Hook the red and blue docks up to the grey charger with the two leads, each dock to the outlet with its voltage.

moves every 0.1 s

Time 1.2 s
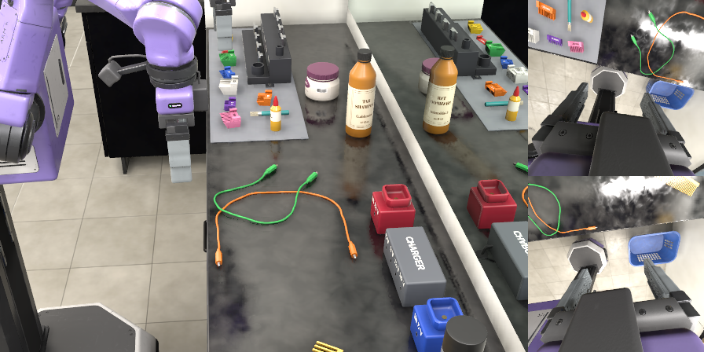C534 R467636465500600500513500401094e408580525 L477633574500600500513500401094e404584615

hold
Re496498496
Re491494490
Re487492486
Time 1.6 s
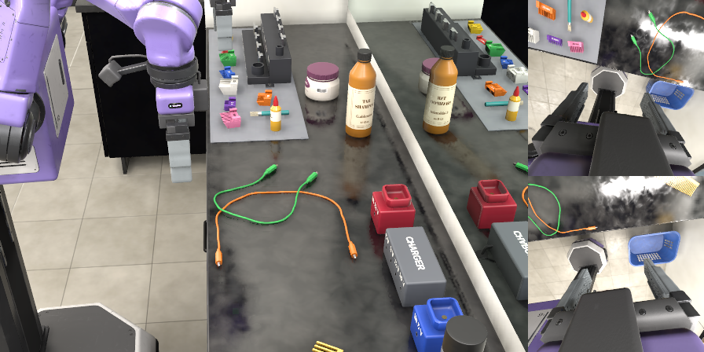C534 R467636465500600500514500401094e407580524 L477633574500600500513500401094e404584615

hold
hold
hold
hold
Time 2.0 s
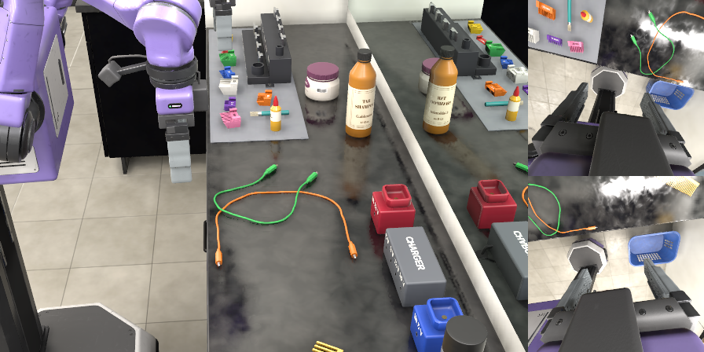C534 R467636465500600500513500401094e404578521 L477633574500600500513500401094e404584615

B502500503
B508500514
B517500532
R503500502 L502501503 B527501549
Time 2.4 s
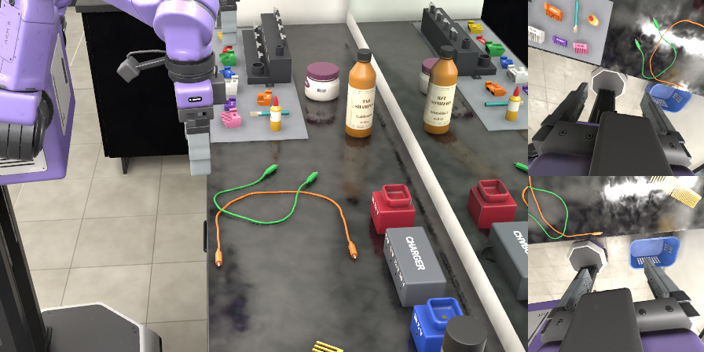C534 R473636469501600500517500402094e409578523 L478632578501600500517500402094e405584618

R505501504 B534502561
R505500505 B536502565
B535502561
B530502553
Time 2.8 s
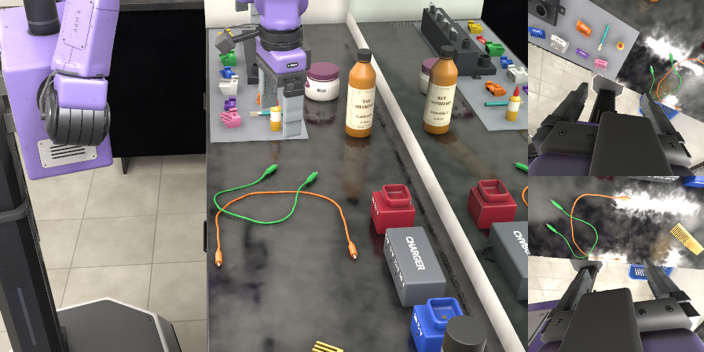C534 R507637500500600500537500407094e430578537 L490633608500600500537500407094e409584629

R496499498 L497498498 B522501539
B511500520
R497500497 L498499497
R497499495
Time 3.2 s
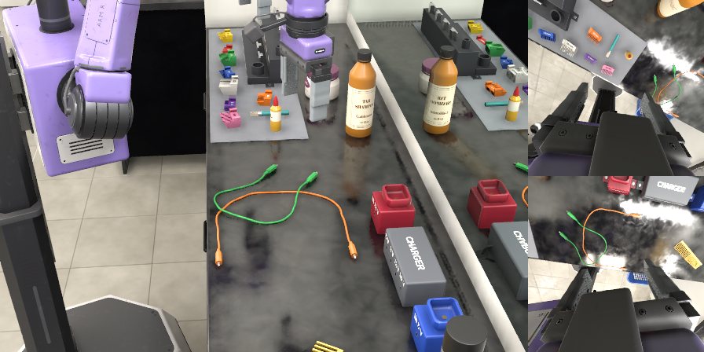C534 R514637509500600500542500409094e438578543 L492633615500600500542500409094e410584633

R497499496
hold
L502501502
hold
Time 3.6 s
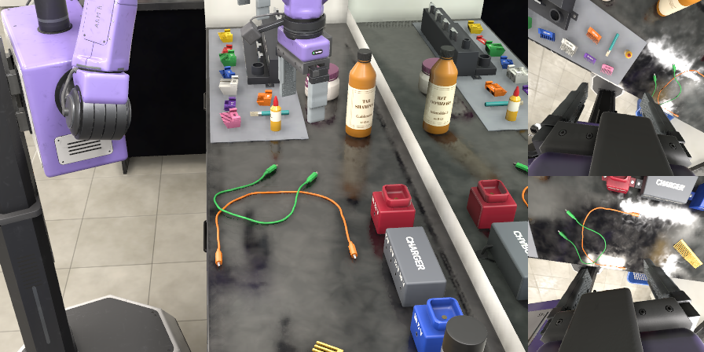C534 R514636508500600500542500409094e438578543 L492633615500600500542500409094e410584633

hold
hold
R500504504500499500460 L497500504
R502510511500497500460 L495500510
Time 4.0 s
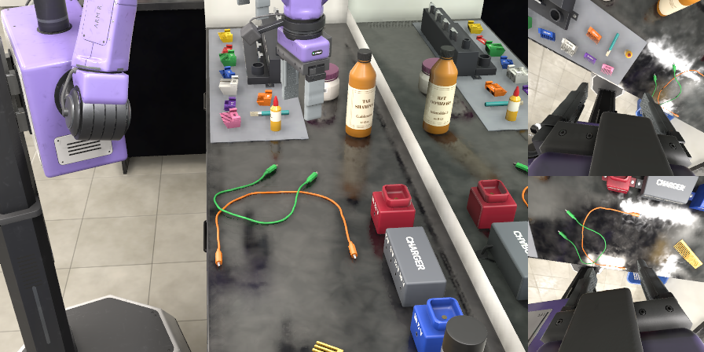C534 R514637508500600500543500409058e438578543 L491633615500600500542500409094e410584633

R504520522500493500467 L491500521
R506529531500489500500 L487500529
R507539541500486500500 L484500535
R509545547500484500500e503505511 L484500534
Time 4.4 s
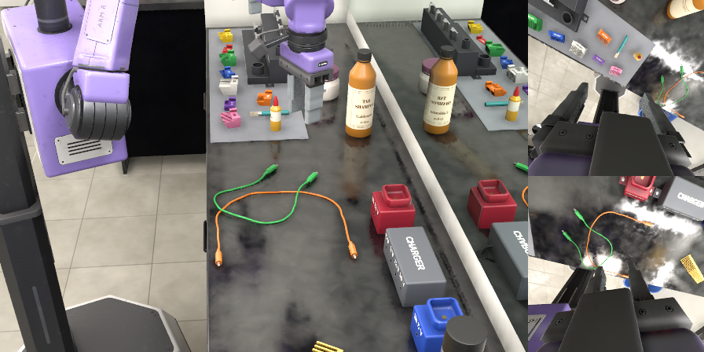C534 R516648520500600500555500416040e438580547 L486633625500600500542500409094e404582638

R509548550500483500500e505505509 L487499528
R510549550500483500500e508503502 L491500519
R509549550500483499500e513502495 L496500509
R509550550501483499500e518504496 L498500503
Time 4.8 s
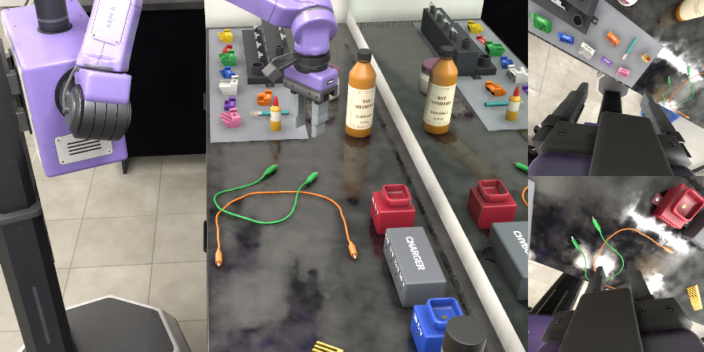C534 R519666538500600499571500430040e441581549 L483633632500600500542500409094e400580643

R509551548501484499500e523506496
R509553544501485500500e528510501
R507553535501489500500
R505550523501492500500
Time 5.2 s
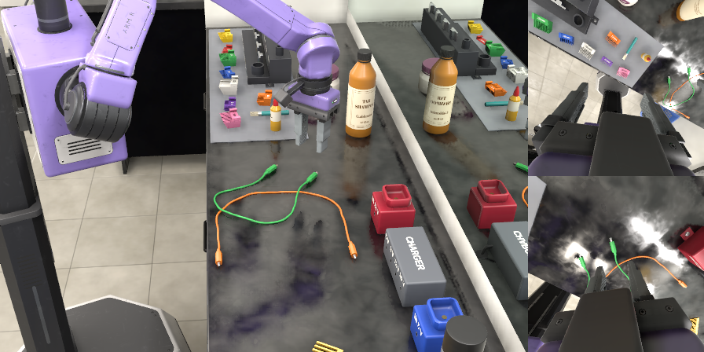C534 R522685553499600500582500442040e450584549 L483633632500600500542500409094e400580643

R502539511
R501526504
R500513501500500499500
hold
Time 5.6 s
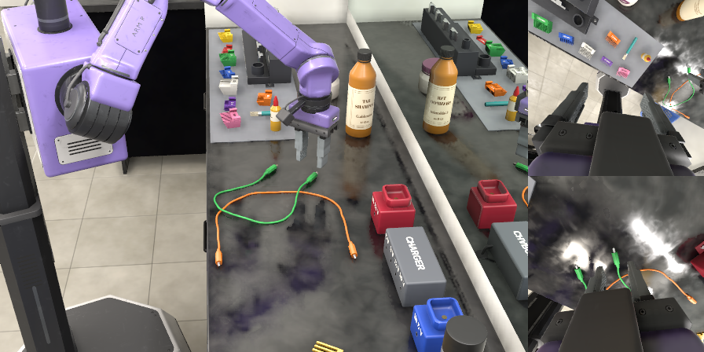C534 R523694554500600500583500444040e456588551 L483633632500600500542500409094e400580643

hold
R500500500
hold
R500501499500500500488
R500506500498499501500
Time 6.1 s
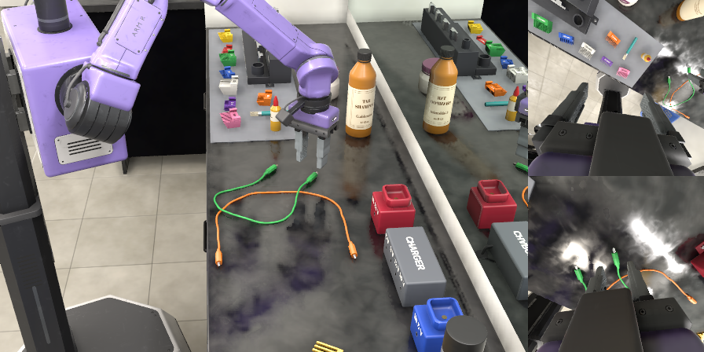C534 R523694554500600500583500444029e456588551 L483633632500600500542500409094e400580643

R500513500497498502500
R500520500495497503500e515511502
R501524500495496503500
R501522499
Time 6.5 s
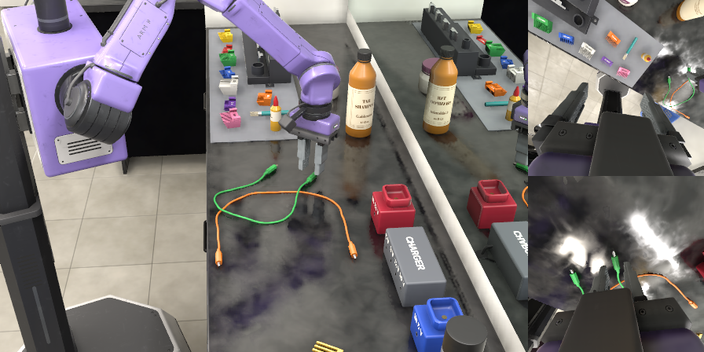C534 R523700554497600495585500447028e460592552 L483633632500600500542500409094e400580643

R500518499498498501500
R499510500
R499504500
hold
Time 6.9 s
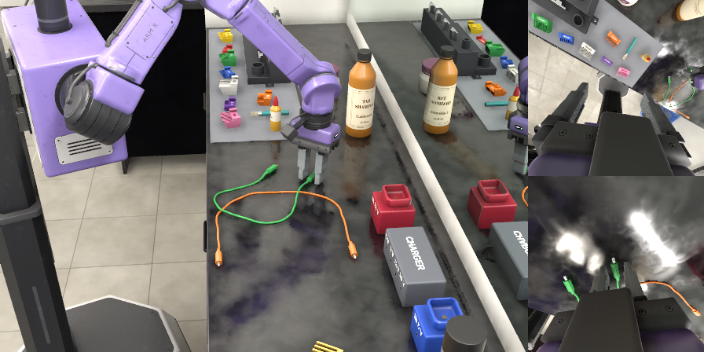C534 R523705554496600493586500448028e463594553 L483633632500600500542500409094e400580643

hold
R500500500500500500472
hold
hold
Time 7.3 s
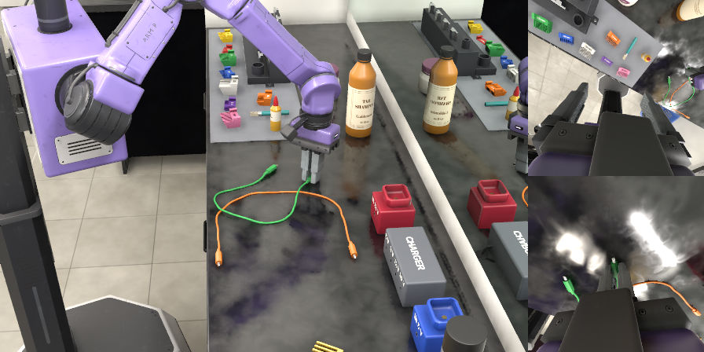C534 R523705554496600493586500449011e463594553 L483633632500600500542500409094e400580643

hold
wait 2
R500493498
R501486495500501500500
R503475486500503500500
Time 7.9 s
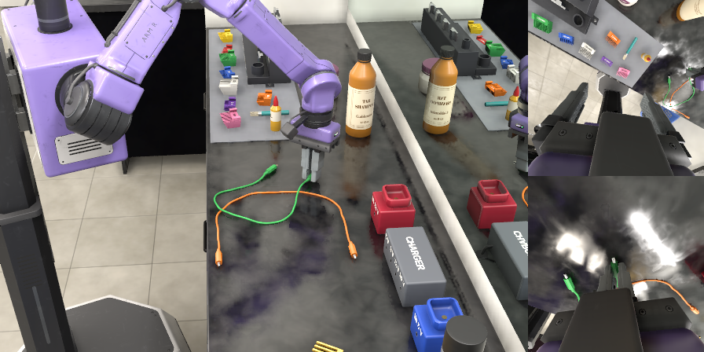C534 R523703554496600493586500448011e462593552 L483633632500600500542500409094e400580643

R505470474501506500500
R508475456501513500500
R510487440501519499500
R511498430501523499500e513499474
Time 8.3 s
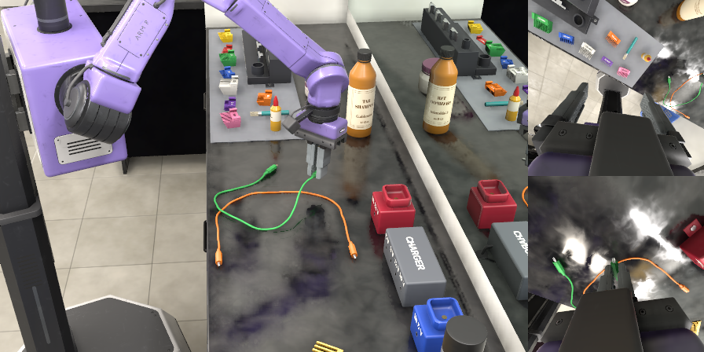C534 R525695543496600495580500440011e461589545 L483633632500600500542500409094e400580643

R511502427501524499500e516502473
R511503427501525499500e518505471
R512503427501525498500e518506469
R512504427500525498500
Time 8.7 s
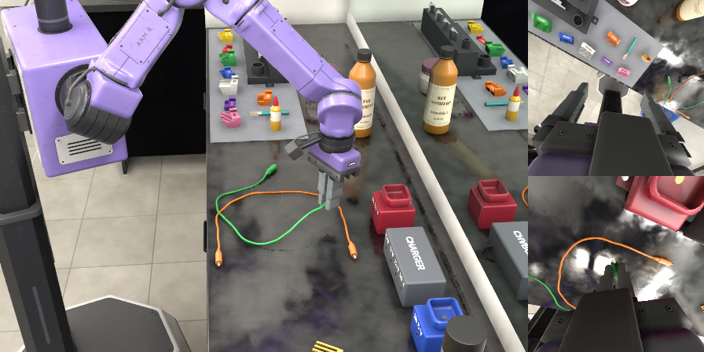C534 R530695514496600498555501417011e467590534 L483633632500600500542500409094e400580643

R512504426500525498500
R512503426500525498500
R512503428500524497500
R514504435500522497500
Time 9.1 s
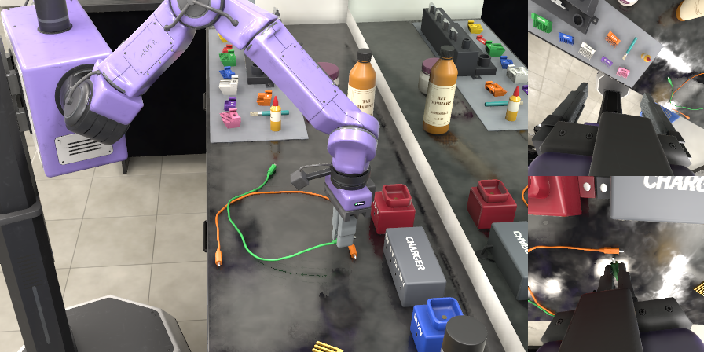C534 R534697488498600500527501404011e474594521 L483633632500600500542500409094e400580643

R517505446499518498500
R522506462499513499500
R526507477499508499500
R526507490
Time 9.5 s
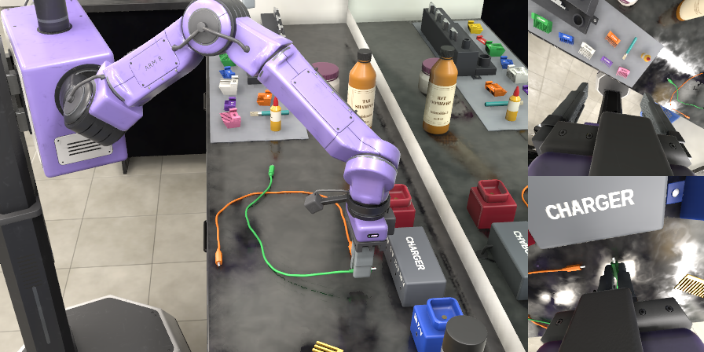C534 R541699472499600500509500400011e480602511 L483633632500600500542500409094e400580643

R522506498 L500500501
R513503501
R506501501500500499500
hold
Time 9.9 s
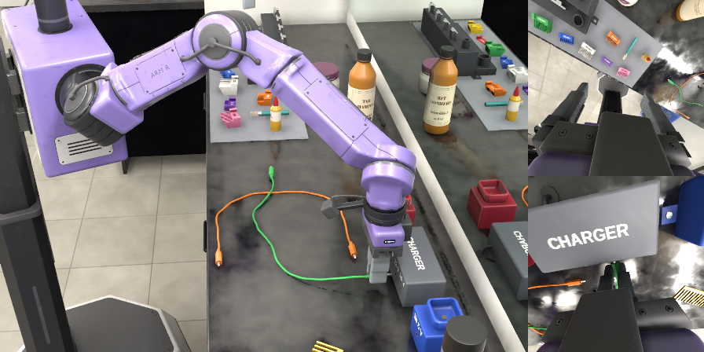C534 R547701471500600500508500400011e483607510 L483633632500600500542500409094e400580643

hold
hold
hold
R501499501500500502500
R503499501500500504500
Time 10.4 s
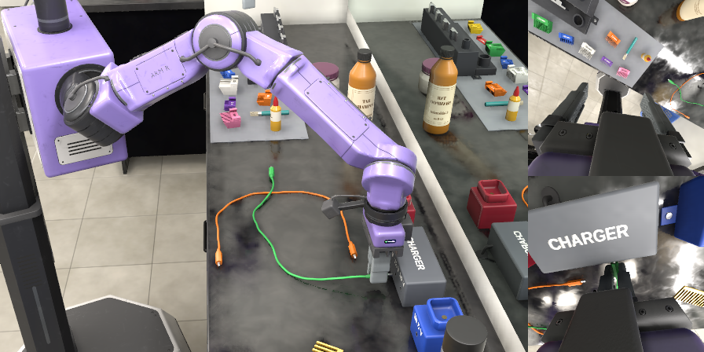C534 R547700471499600500508500400011e483607510 L483633632500600500542500409094e400580643

R505499501
R506500501
R506500501
R506499501
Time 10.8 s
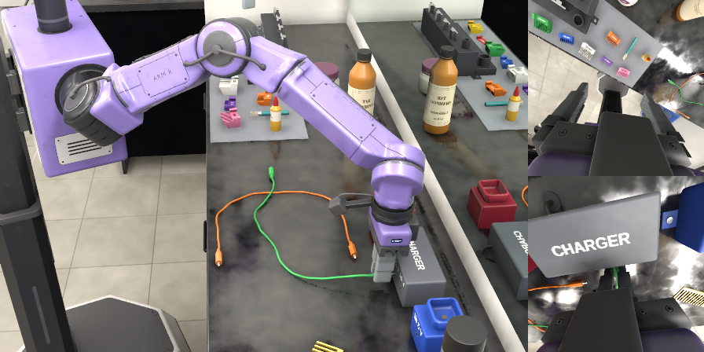C534 R548700472496600500508500400011e484610509 L483633632500600500542500409094e400580643

R507499501
R509500501
R510500501
R511500501
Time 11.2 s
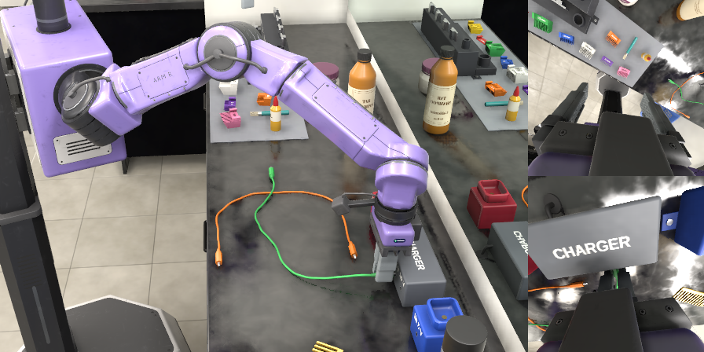C534 R549700472495600500508500400011e485611509 L483633632500600500542500409094e400580643

R513500501
R514500501
R514500501
hold
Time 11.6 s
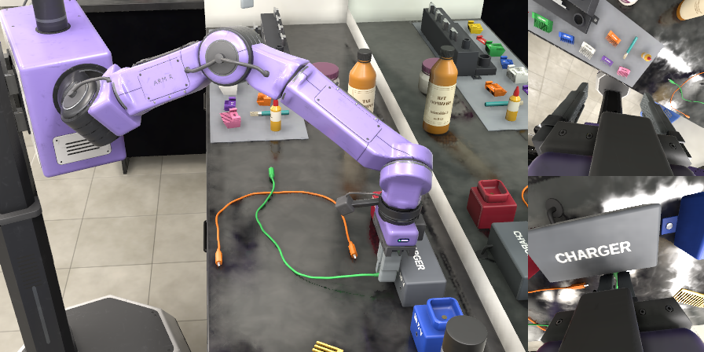C534 R550700472494600500508500400011e486613508 L482632632500600500542500409094e400580642

R508500500
R506500500e500498505
R504500500e499496505
R502500501
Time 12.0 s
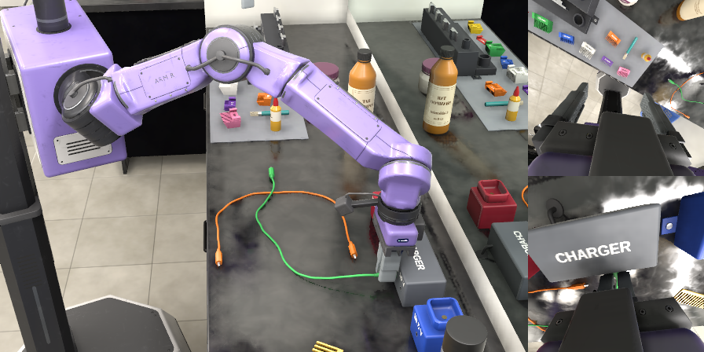C534 R550700472495600500508500400011e486613509 L483633632500600500542500409094e400580643

R500500501
R499500501
R498499501
R498499501500500500500
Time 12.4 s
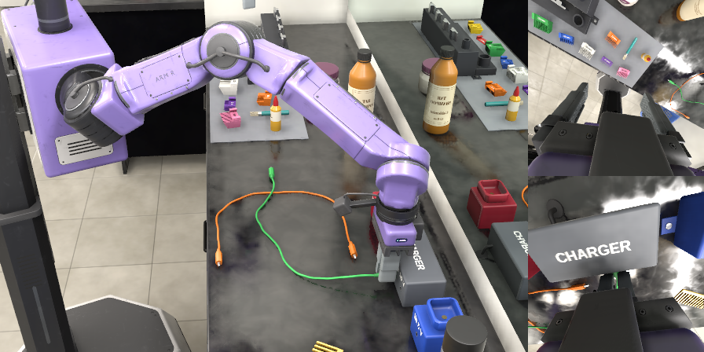C534 R550700472497600500508500400011e485611510 L484633632500600500542500409094e400580643

hold
R498499500
hold
R498499500500500500516
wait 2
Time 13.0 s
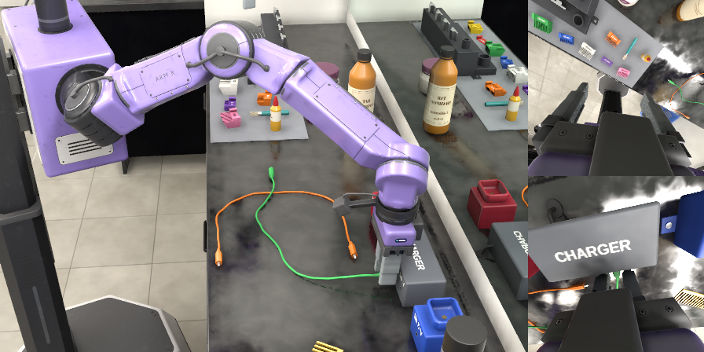C534 R550700472497600500508500400027e485611510 L483633632500600500542500409094e400580643

R499499501
hold
R499495501
R496488501500500500513
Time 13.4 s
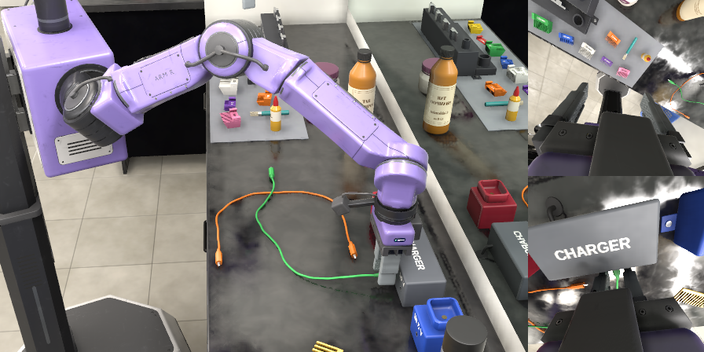C534 R550700472497600500508500400027e485610510 L483633632500600500542500409094e400580643

R488478506500496500500
R480471515500491500500
R474474533500482500500
R469484551500473500500
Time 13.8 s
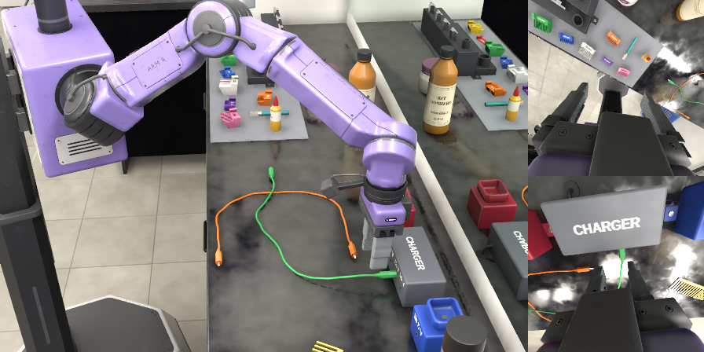C534 R544692477497600499517500402040e479601514 L483633632500600500542500409094e400580643

R466493563500467500500
R465497567500465500500e466468533
R465498567501464500500e466472531
R465498567501464500500e465476527
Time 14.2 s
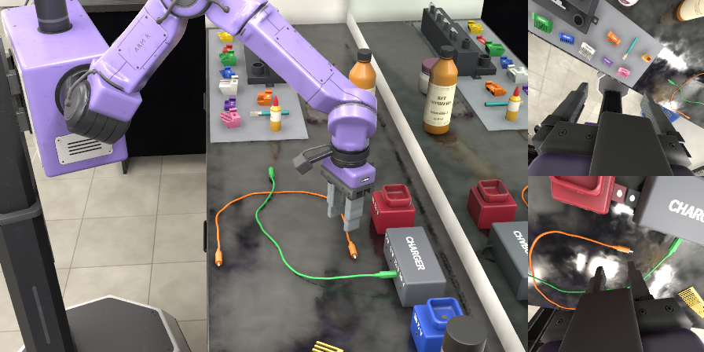C534 R532690499499600498556499417040e467589526 L483633632500600500542500409094e400580643

R465498568501463500500e464479522
R464498568501463500500e464482519
R464498568501464500500
R465498568501464500500
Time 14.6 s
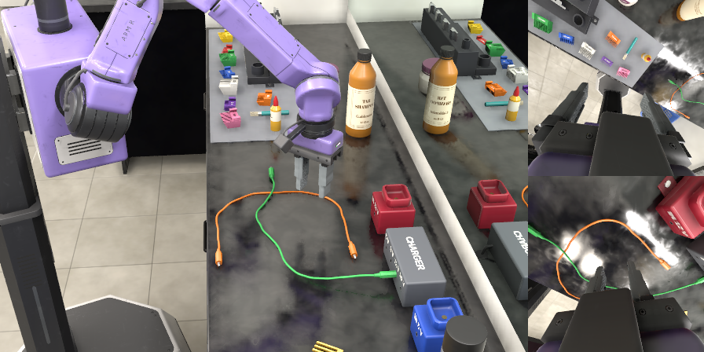C534 R520689523500600499586499449040e454582534 L483633632500600500542500409094e400580643

R465499568501464500500
R465501568501465501500
R467505563501469501500
R471511557501474501500e489499513
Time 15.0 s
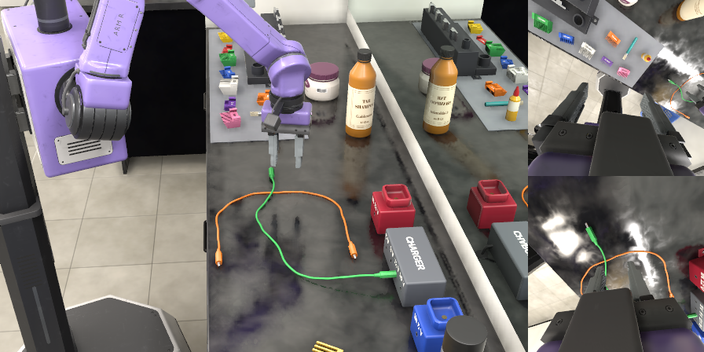C534 R507689547501600499599499489040e445579538 L483633632500600500542500409094e400580642

R478515542501483501500e497502513
R486516528e502504511
R493511514e504503505
R497506506501499500500e502501501
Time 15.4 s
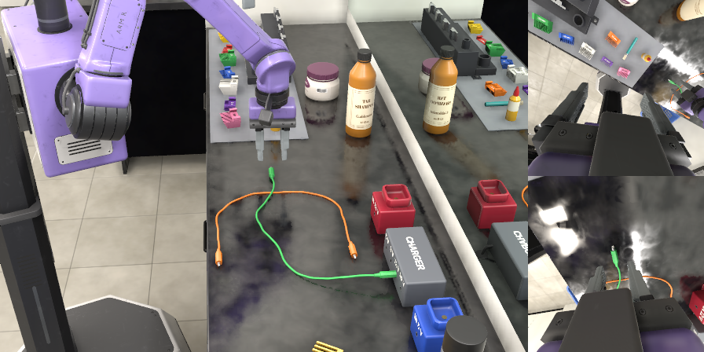C534 R502694558500600499600500504040e444580542 L483633632500600500542500409094e400580643

Re501500499
hold
hold
R500506500500500500488
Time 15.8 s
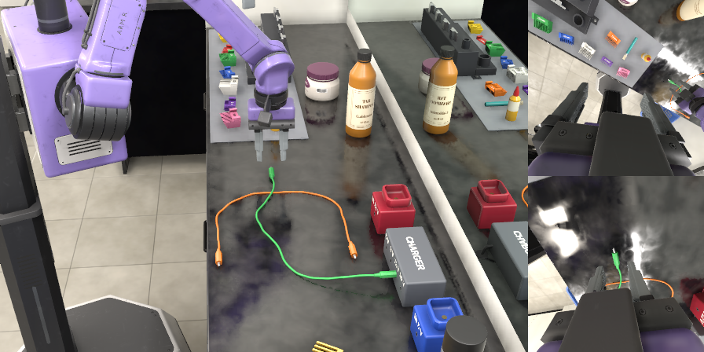C534 R501694559500600500600500504040e444580542 L483633632500600500542500409094e400580643

R501512500
R500520500
R501524500
R500523500
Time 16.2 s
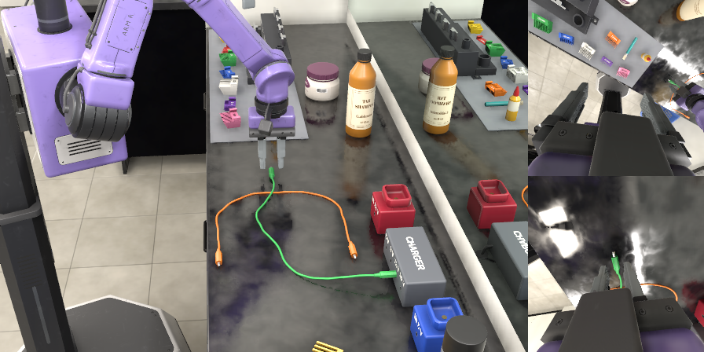C534 R501700559500600500600500504028e449582543 L483633632500600500542500409094e400580643

R500518500
R500510500
hold
hold
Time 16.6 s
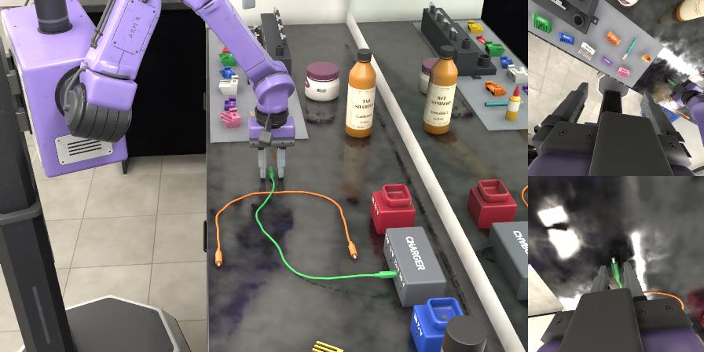C534 R501705559500600500600500504028e452584544 L483633632500600500542500409094e400580643

hold
R500500500500500500472
hold
hold
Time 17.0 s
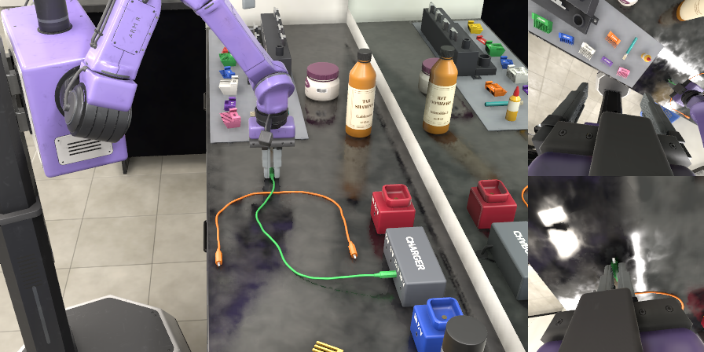C534 R501705559500600500600500504011e452584544 L483633632500600500542500409094e400580643

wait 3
R501494499
R503487497
R508476490501505500500
R513470482500513500500e487492492
